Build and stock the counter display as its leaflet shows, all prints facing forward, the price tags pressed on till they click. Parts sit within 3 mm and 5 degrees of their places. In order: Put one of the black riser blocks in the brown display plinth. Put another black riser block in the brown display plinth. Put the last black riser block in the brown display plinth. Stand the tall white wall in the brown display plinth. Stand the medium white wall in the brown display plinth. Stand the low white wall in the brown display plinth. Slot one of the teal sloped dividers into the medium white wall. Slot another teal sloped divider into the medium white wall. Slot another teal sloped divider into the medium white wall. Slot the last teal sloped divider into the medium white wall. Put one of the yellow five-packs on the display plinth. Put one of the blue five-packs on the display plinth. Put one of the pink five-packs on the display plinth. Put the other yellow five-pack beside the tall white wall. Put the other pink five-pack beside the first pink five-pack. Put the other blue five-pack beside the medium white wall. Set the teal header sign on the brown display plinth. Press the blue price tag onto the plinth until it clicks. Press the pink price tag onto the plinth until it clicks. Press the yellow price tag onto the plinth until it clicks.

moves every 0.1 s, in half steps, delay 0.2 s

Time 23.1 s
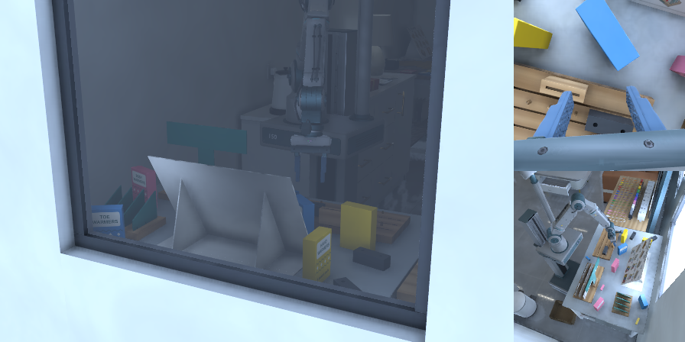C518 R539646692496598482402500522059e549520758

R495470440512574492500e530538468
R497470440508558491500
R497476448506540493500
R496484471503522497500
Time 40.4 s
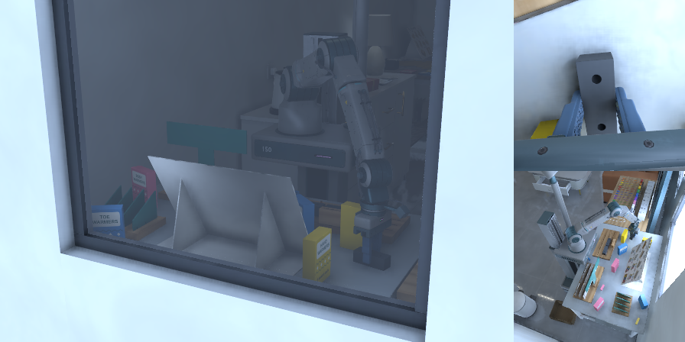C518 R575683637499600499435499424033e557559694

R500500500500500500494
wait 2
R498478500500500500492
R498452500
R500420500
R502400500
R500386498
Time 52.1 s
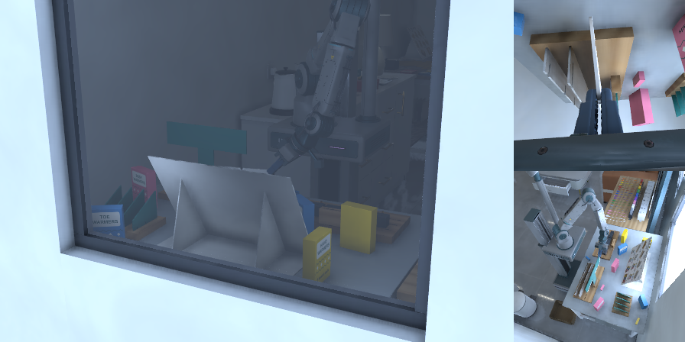C518 R515653734439572534452502412004e572529739

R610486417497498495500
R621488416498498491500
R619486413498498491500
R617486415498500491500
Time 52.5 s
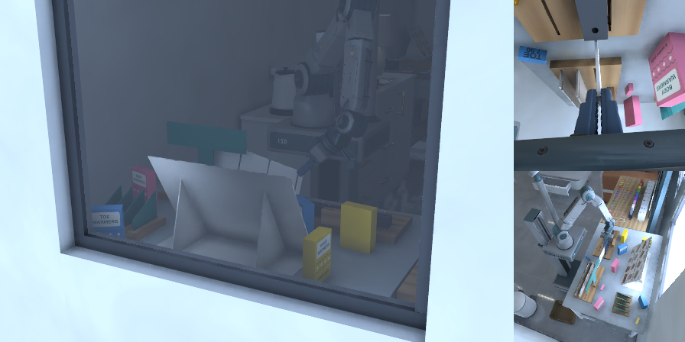C518 R537649718441573535452503412003e578529740

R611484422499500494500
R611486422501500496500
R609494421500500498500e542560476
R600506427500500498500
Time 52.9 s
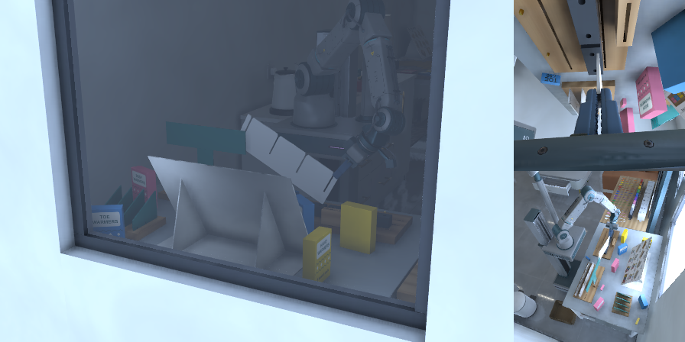C518 R562645701445577534453505412003e583534738

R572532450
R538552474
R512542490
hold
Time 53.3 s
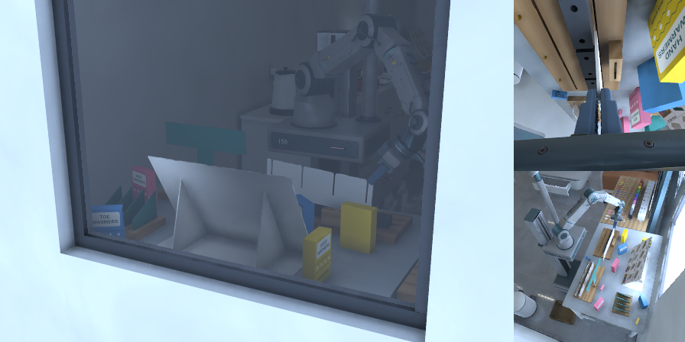C518 R582647686447578534453506412004e590548732

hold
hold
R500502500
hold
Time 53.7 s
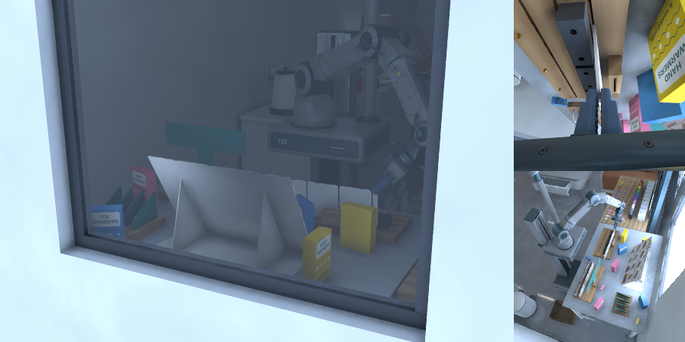C518 R584652685446577534453506412003e592553730

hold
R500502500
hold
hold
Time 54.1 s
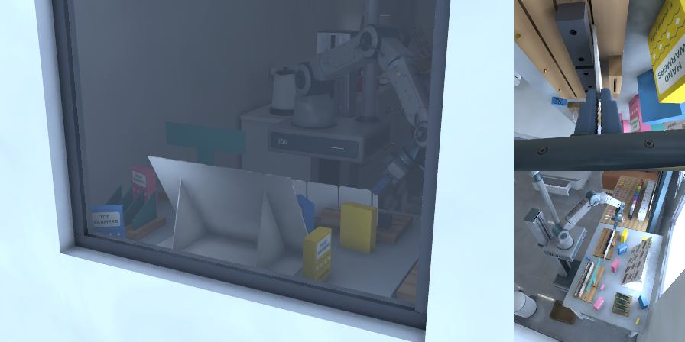C518 R584652685446577534453506412003e592553730

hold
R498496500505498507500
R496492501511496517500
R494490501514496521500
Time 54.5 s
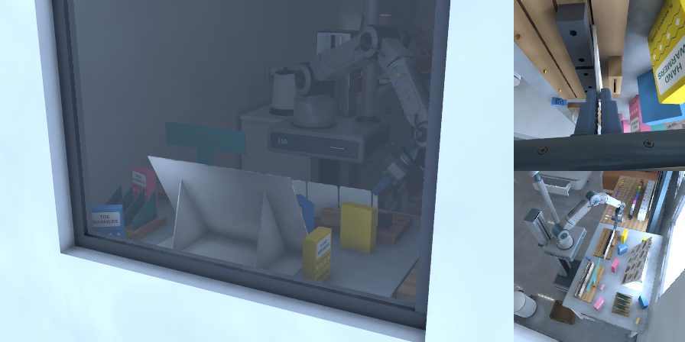C518 R584652685446577534453506412003e592553730

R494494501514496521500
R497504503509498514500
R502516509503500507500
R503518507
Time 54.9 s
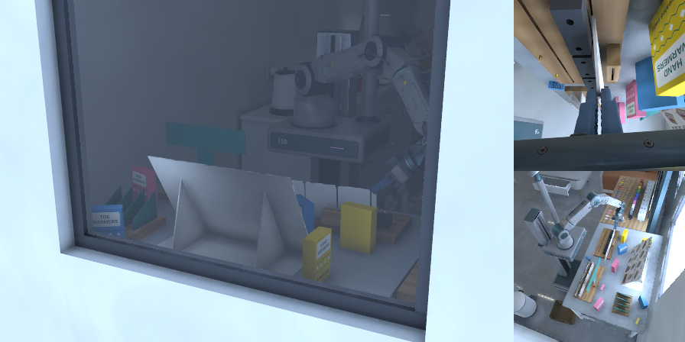C518 R583651685436566539454508411003e595560729

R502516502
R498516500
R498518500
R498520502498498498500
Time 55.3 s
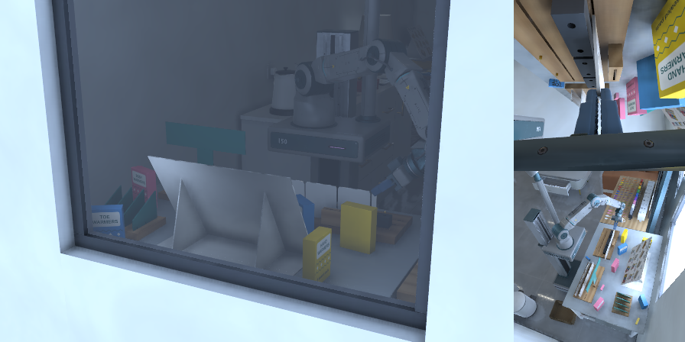C518 R584653686434564539454507411003e597563729

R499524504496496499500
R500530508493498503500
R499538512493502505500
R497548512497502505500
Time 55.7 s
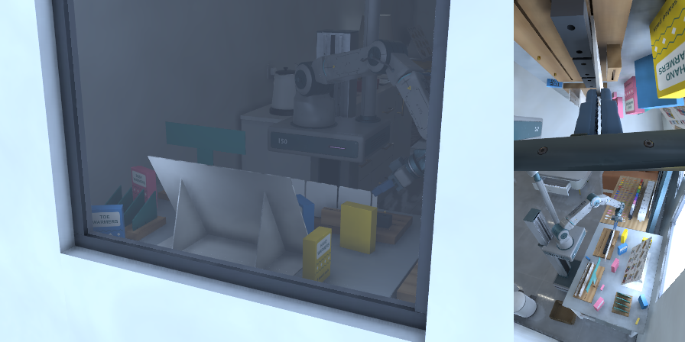C518 R584653686432563537455505411003e598564729

R497540505499500506500
R503534503499500506500
R504544499501500504500
R505548497503498503500
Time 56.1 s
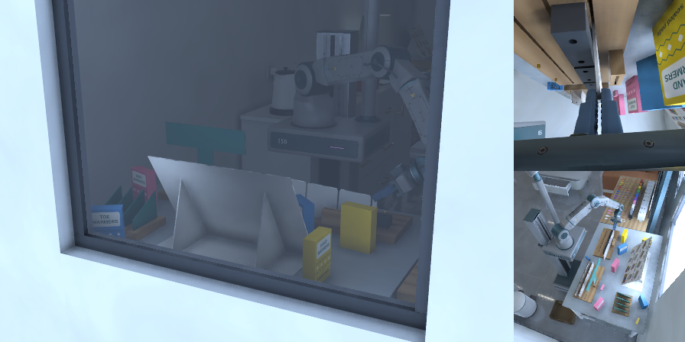C518 R585658687429560537454500411004e601568729

R503548497502498500500
R502534498
hold
hold
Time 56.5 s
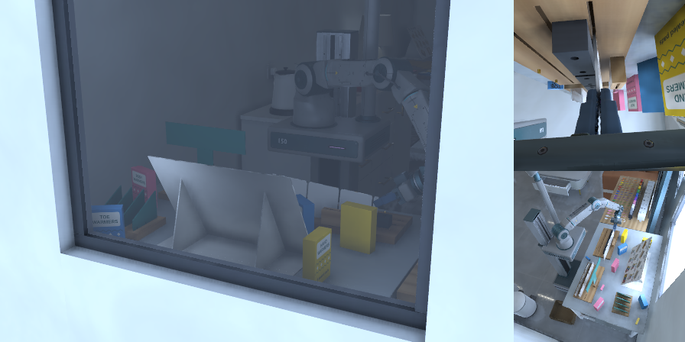C518 R586662687426555539454501411003e602577728

R498506498
R498488498
R500468498
R500450500
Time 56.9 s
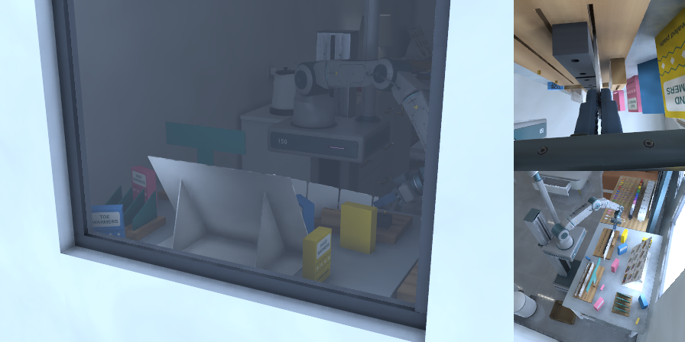C518 R586662687426556539454501411003e602577728

R500448500
R500454498
R495470497503500497500
R489486496502500490500
